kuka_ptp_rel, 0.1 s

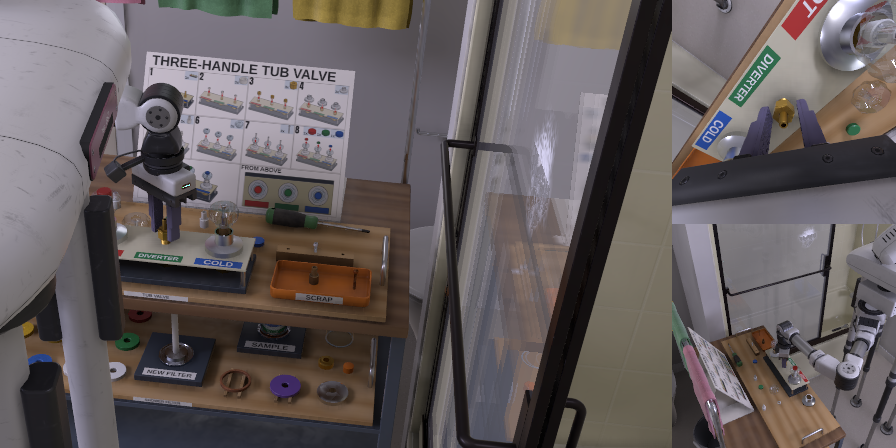R joints -33 90 89 124 89 92 133, 585 -195 935, 0 1 -100, 70 71 1, 31. Torso joints 670. Base. Camera -644 -339 1700, 85 -10 -52, -8 -99 7

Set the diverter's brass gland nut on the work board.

PTP_REL {A1 0.05, A2 0.00, A3 0.12, A4 0.11, A5 0.18, A6 -0.04, A7 -0.02}
GRIP(16.3)
